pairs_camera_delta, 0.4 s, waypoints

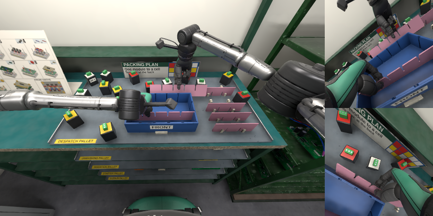R 78 -104 588, 0 95 33, 2 -33 95, 0, tips 15 40 124, 24 53 126, 6 54 125, -10 41 57, -22 42 52. L -58 20 513, 3 58 81, 1 81 -58, 0, tips 15 -39 124, 23 -51 126, 7 -52 125, -10 -43 56, -22 -41 51. Base. Head -1 43. Camera 461, 0 -66 -75

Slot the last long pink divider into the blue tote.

R: position x=+0 y=-13 z=-18 rotation rx=+11.6 ry=+0.0 rz=-0.1 thumb thumb_x=+2 thumb_y=+17 thumb_z=-7 index index_x=-3 index_y=-9 index_z=-4 middle middle_x=+0 middle_y=-7 middle_z=-3 ring ring_x=-1 ring_y=+1 ring_z=-1 little little_x=+0 little_y=+0 little_z=-1 | L: position x=-1 y=+0 z=+1 rotation rx=+0.0 ry=+0.3 rz=+0.4 thumb thumb_x=+1 thumb_y=-16 thumb_z=-6 index index_x=-2 index_y=+9 index_z=-4 middle middle_x=-1 middle_y=+8 middle_z=-5 ring ring_x=+0 ring_y=+1 ring_z=+0 little little_x=+1 little_y=+0 little_z=+0 | base forward=+0 left=+0 turn_left=+0.0
